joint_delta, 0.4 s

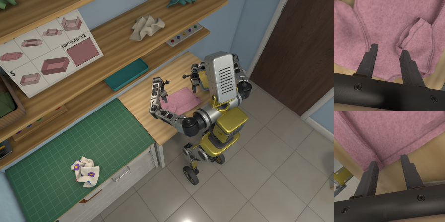R joints 83 36 -109 86 -74 70 -19, 418 -149 824, -28 19 -94, 84 -42 -34, 38. L joints 65 16 -74 57 -100 96 -54, 488 107 822, -31 -7 -95, -95 5 30, 37. Torso joints 420. Base. Camera -327 630 2303, 42 -28 -86, -59 -81 -3

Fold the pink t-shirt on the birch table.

R516505492518485486488500 L505510502523492492510500 T501 B500500500
